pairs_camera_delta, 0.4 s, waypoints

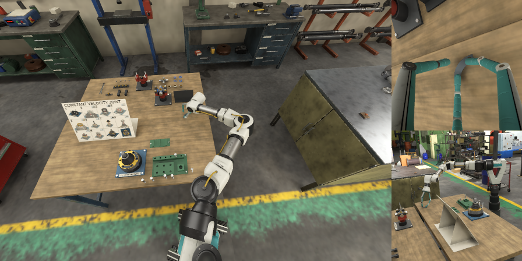R -88 -145 1251, -36 22 91, 65 76 8, 37, tips 0 -23 200, 22 15 200, -21 15 201. Base. Head -76 56. Camera 989, 0 -55 -83

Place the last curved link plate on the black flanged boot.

position x=-2 y=-7 z=-14 grip=-16 thumb thumb_x=+0 thumb_y=+0 thumb_z=-1 index index_x=-6 index_y=-3 index_z=-2 middle middle_x=+5 middle_y=-3 middle_z=-2 | base forward=+0 left=+0 turn_left=+0.0
